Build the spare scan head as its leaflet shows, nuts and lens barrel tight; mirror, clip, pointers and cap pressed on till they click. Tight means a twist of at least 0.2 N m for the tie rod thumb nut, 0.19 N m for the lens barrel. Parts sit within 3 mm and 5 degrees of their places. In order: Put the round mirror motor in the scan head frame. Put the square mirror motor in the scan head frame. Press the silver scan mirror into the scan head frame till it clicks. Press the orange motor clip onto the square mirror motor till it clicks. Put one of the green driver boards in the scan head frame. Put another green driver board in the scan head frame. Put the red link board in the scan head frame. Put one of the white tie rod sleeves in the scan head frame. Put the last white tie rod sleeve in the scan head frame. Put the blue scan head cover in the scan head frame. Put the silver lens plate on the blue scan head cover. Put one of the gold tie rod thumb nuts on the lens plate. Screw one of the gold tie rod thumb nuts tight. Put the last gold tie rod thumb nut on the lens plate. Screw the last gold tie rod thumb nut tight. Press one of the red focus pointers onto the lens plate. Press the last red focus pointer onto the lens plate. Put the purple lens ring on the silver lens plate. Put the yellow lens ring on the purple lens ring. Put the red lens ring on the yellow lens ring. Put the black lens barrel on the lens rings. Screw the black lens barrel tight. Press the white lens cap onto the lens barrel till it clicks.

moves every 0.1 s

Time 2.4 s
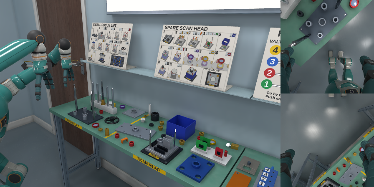C520 R389581478499600500495500600126t500425646i512574647m488574647e341557432 L384597574500600500504500400126t500575645i512426647m488426647e340573622

hold
L498505496500497497500
L495512489501493493500
L483513481501494492500
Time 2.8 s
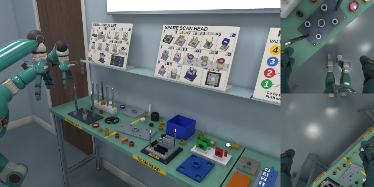C520 R389581478499600500495500600126t500425646i512574647m488574647e341557432 L383600571507600501511500401126t500575645i512426647m488426647e339574623

L468509474500499493500
L457503471500505496500
L451498470500510499500e495489497
L454493467500509503500e499485488
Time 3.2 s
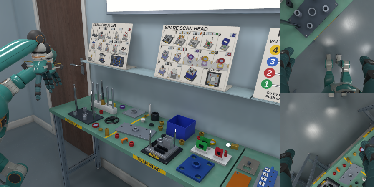C520 R389581478499600500495500600126t500425646i512574647m488574647e341557432 L364601558512599500502500400126t500575645i512426647m488426647e336571624

L460491463500505506500
L472491462500500508500
L484492466499496508500
L493494477499495507500
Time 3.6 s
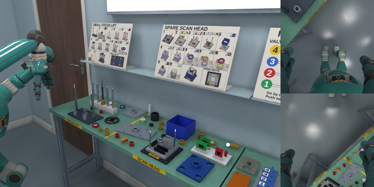C520 R389581478499600500495500600126t500425646i512574647m488574647e341557432 L354598545504600500502500400126t500575645i512426647m488426647e340565613

hold
L500500499
hold
L500500500
hold
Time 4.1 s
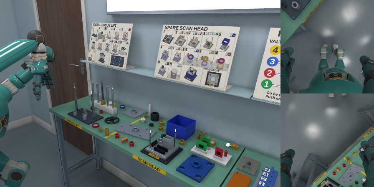C520 R389581478499600500495500600126t500425646i512574647m488574647e341557432 L353597542500600500505500400126t500575645i512426647m488426647e341565611

B501498501
B503496503
B505493505
B507491506
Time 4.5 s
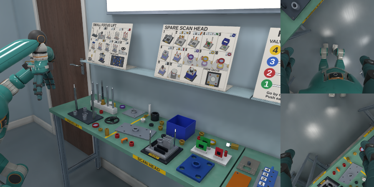C520 R390581477499600500494500600126t500425646i512574647m488574647e343557431 L354597542500600500505500400126t500575645i512426647m488426647e341565610

B508490507
B509488508
B510486510
B512484511
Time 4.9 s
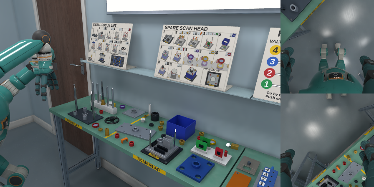C520 R395581476499600500492500600126t500425646i512574647m488574647e349557428 L358597539500600500508500400126t500575645i512426647m488426647e343565607

B514482512
B515480513
B516478515
B518477516
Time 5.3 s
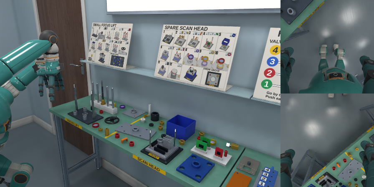C520 R405581473499600500487500599126t500425646i512574647m488574647e360557424 L364597534500600500512500401126t500575645i512426647m488426647e346565602

B519475517
B520474518
B522472520
B523470521
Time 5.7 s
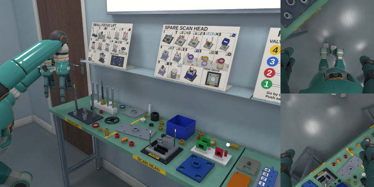C520 R417581470499600500481500598126t500425646i512574647m488574647e374557419 L373597529500600500518500402126t500575645i512426647m488426647e351565596

B524469521
B525468522
B526467523
B526466524
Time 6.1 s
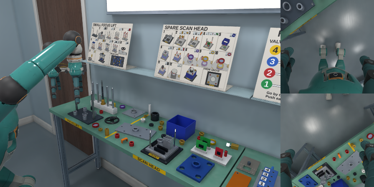C520 R432581467499600500475500597126t500425646i512574647m488574647e392557414 L384597524500600500524500403126t500575645i512426647m488426647e357565589

B527465524
B528463525
B529463526
B529462527
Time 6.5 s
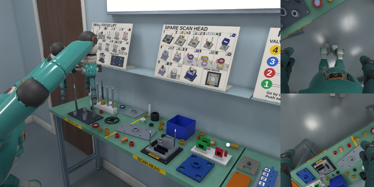C520 R448581465499600500468500595126t500425646i512574647m488574647e413557409 L396597518500600500532500405126t500575645i512426647m488426647e365565581

B530461527
B530461527
B531461527
B531460527
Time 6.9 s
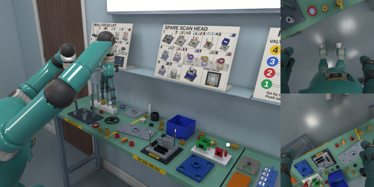C520 R464581465499600499461500592126t500425646i512574647m488574647e435557406 L408597514500600500539500408126t500575645i512426647m488426647e373565574

B531460528
B531460528
B532460528
B532460528
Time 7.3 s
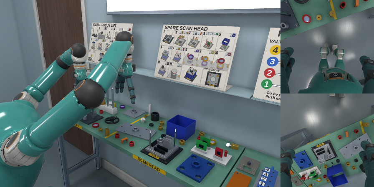C520 R485581466499600499452500588126t500425646i512574647m488574647e459557405 L425597509500600500547500412126t500575645i512426647m488426647e383565567

B531460528
B531460528
B531460528
B530461527
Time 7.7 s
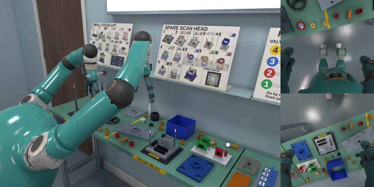C520 R500581469499600499446500584126t500425646i512574647m488574647e482557406 L438597507500600500553500415126t500575645i512426647m488426647e393565561

B530461527
B529462526
B529463526
B528464525
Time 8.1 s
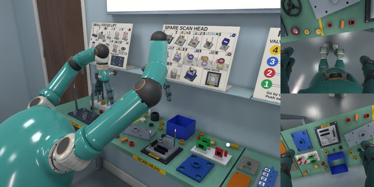C520 R517581472499600499439500580126t500425646i512574647m488574647e504557408 L452597506500600500560500420126t500575645i512426647m488426647e403565555

B527465524
B526466523
B526467523
B525468523
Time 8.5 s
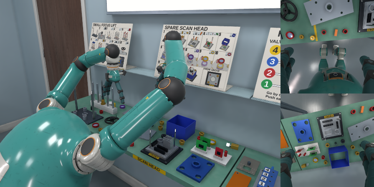C520 R534581478500600499433500574126t500425646i512574647m488574647e524557412 L466597506500600500566500425126t500575645i512426647m488426647e413565552

B524469521
B522470520
B521472519
B520474518
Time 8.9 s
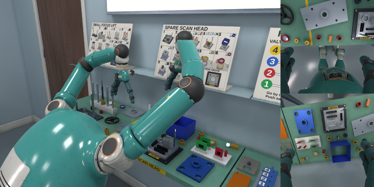C520 R547581482500600499429500570126t500425646i512574647m488574647e540557416 L477597506500600500571500429126t500575645i512426647m488426647e421565549

B519476517
B518477516
B516478515
B515480514
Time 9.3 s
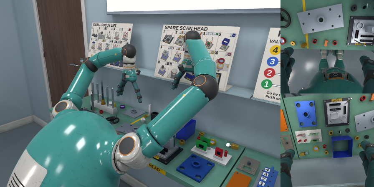C520 R556581486500600499426500567126t500425646i512574647m488574647e553557420 L485597507500600500574500433126t500575645i512426647m488426647e427565547

B513482512
B512484511
B511486510
B509488508
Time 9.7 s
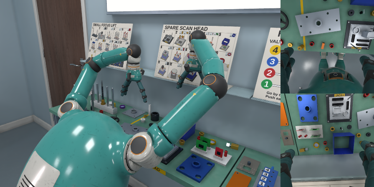C520 R562581489500600499424500565126t500425646i512574647m488574647e562557424 L490597508500600500576500435126t500575645i512426647m488426647e432565546

B507490507
B506492506
B505494504
B503496502
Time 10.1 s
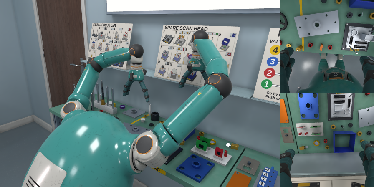C520 R565581491500600499423500563126t500425646i512574647m488574647e567557425 L494597509500600500577500436126t500575645i512426647m488426647e435565545

hold
hold
hold
hold
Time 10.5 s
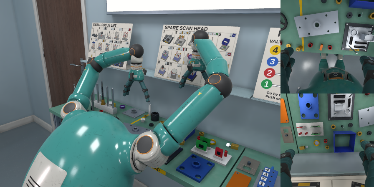C520 R565581491500600499423500563126t500425646i512574647m488574647e567557426 L494597508500600500577500436126t500575645i512426647m488426647e435565545

hold
R499511496499493501500 L491509502498500502500t500494500i500506500m500506500
R498522492498486501500 L481520505496500503500t500488500i500512500m500512500
R497533487497479501500 L472530508494500505500t500488500i500512500m500512500
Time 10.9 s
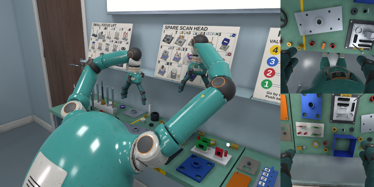C520 R565585489499600498417500555126t500425646i512574647m488574647e570559424 L490601509498600497577500436120t500569646i512432647m488432647e432567548

R496541483497475501500 L466536510492501506500t500490500i500511500m500511500
R497544474498473501500 L462540511491501507500t500493500i500511500m500511500
R498544465500472501500 L460542511491500508500t500495500i500511500m500511500e461524511
R499540456502475500500 L460542510491500508500t500495500i500511500m500511500
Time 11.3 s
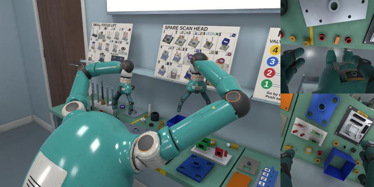C520 R563606476500600496401500514126t500425646i512574647m488574647e578569412 L472620514486598484577500436092t500557646i512448647m488448647e417578554

R501535450504479500500 L461541510491501507500t500494500i500511500m500511500
R504530446505484501500 L462541510491501507500t500492500i500511500m500511500
R507526445504488501500 L464539510492500507500t500492500i500511500m500511500
R512524445502493500500 L470532508494500506500t500491500i500512500m500512500
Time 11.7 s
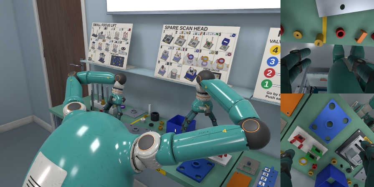C520 R565618453500600503400500492126t500425646i512574647m488574647e581581385 L456637518477593472576500435071t500549646i512461647m488461647e400588556

R516521449 L477524506495500505500t500491500i500512500m500512500
R516516458498500500500 L488513504t500491500i500505500m500505500
R513512469497501500500 L496505502t500491500i500506500m500506500
R508506483497501500500 Lt500489500
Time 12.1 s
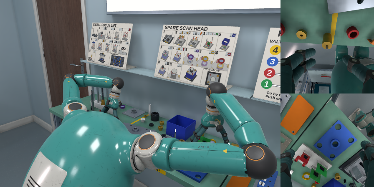C520 R571625437500600501400500492126t500425646i512574647m488574647e577591366 L451642520474591469576500435051t500538646i512470647m488470647e394591555

R503502494 Lt500498499i500503499m500503499
Lt500490498i500509498m500509498
Lt500497500i500501500m500501500
Lt500491498i500505499m500505499
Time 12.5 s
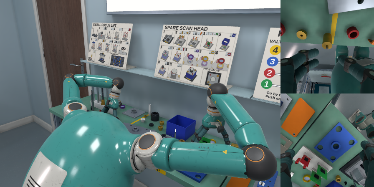C520 R571625436500600500400500492126t500425646i512574647m488574647e576591366 L451642520474591469576500435038t500530645i512476646m488476646e394591555

L500501500t500498501i500497501m500497501
L500509500
L500518500500501500500t500501501
L501520500
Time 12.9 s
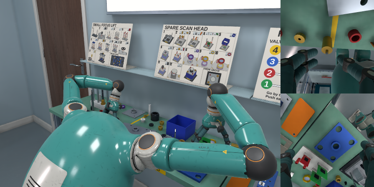C520 R571625436500600500400500492126t500425646i512574647m488574647e576591366 L451647520473591469576500434038t500528646i512473647m488473647e394593555

L501518500e501501501
L501514500e500502501
L500511500e499503501
hold
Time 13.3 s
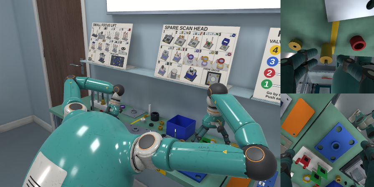C520 R571625436500600500400500492126t500425646i512574647m488574647e576591366 L451653520473591469576500435038t500528646i512473647m488473647e395594556

L500502500
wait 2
Lt500495500i500505500m500505500
hold
Lt500495500i500505500m500505500
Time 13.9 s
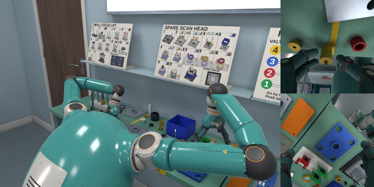C520 R571625436500600500400500492126t500425646i512574647m488574647e576591366 L451653520473591469576500435034t500526646i512475647m488475647e395594556

Lt500495500i500505500m500505500
Lt500495500i500505500m500505500
Lt500495500i500505500m500505500
Lt500495500i500505500m500505500
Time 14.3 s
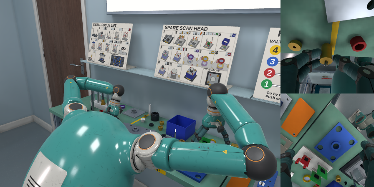C520 R571625436500600500400500492126t500425646i512574647m488574647e576591366 L451653520473591469576500435022t500520646i512481647m488481647e395594556

Lt500495500i500506500m500506500
Lt500497499i500503499m500503499
Lt500492496i500506497m500506497
Lt500487494i500510496m500509496
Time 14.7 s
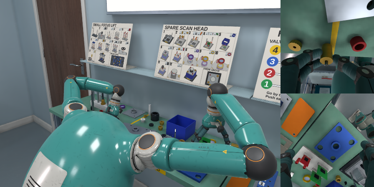C520 R571625436500600500400500492126t500425646i512574647m488574647e576591366 L451653520473591469576500435017t500518645i512483647m488483647e395594556

Li500510496m500509496
Lt500487495i500511496m500510496
hold
Lm500509497
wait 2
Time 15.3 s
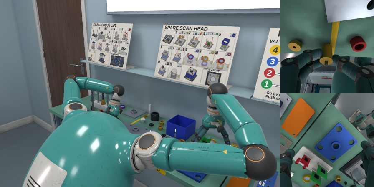C520 R571625436500600500400500492126t500425646i512574647m488574647e576591366 L451653520473591469576500435016t500517645i512483647m488484646e395594556

L502492499500499500500
L506483498500498500500
L514474496500495500500
L522469493500491500500
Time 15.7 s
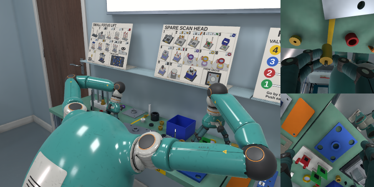C520 R571625436500600500400500492126t500425646i512574647m488574647e576591366 L453648519474591469577500436016t500517645i512483647m488484646e397593556

L534471489500486500500
L545477485501482500500e537488505
L552487482501479500500e543490504
L554496481501478500500e543492502
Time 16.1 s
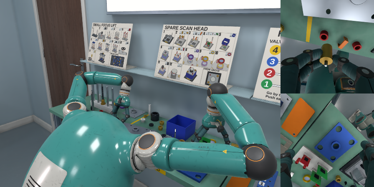C520 R571625436500600500400500492126t500425646i512574647m488574647e576591366 L472637512483592464591501459016t500517645i512483647m488484646e412588558

L554501481501477500500
L555502481501477500500
L555501481501477500500
L555501482501477500500
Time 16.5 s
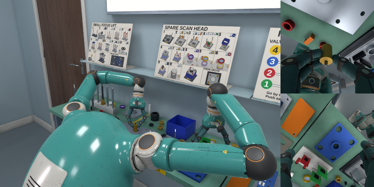C520 R571625436500600500400500492126t500425646i512574647m488574647e576591366 L493637505493592462599502487016t500517645i512483647m488484646e431586557

L554501482502478500500e541490488
L554500482502478500500e541489485
L548499483501480499500e535491485
L539502487501484499500
